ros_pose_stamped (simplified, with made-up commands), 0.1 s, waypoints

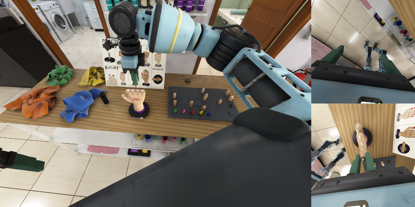R 542 -101 1026, 1 0 -100, 89 -46 1, 16. L 327 263 1033, 0 0 -100, 0 -100 0, 110. Base. Head -24 51. Camera 181 -31 1311, 57 -26 -78, -41 -91 0
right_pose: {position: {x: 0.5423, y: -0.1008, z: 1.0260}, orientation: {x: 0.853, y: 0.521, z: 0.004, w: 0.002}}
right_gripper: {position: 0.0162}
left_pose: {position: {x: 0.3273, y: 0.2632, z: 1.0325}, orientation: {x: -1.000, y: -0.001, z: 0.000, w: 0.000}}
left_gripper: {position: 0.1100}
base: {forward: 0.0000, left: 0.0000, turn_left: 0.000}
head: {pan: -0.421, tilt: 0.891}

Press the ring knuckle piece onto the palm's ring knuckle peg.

right_pose: {position: {x: 0.5438, y: -0.1002, z: 1.0090}, orientation: {x: 0.853, y: 0.522, z: 0.004, w: 0.002}}
right_gripper: {position: 0.0000}
left_pose: {position: {x: 0.3273, y: 0.2634, z: 1.0324}, orientation: {x: -1.000, y: -0.001, z: 0.000, w: 0.000}}
base: {forward: 0.0000, left: -0.0002, turn_left: 0.000}
head: {pan: -0.431, tilt: 0.891}
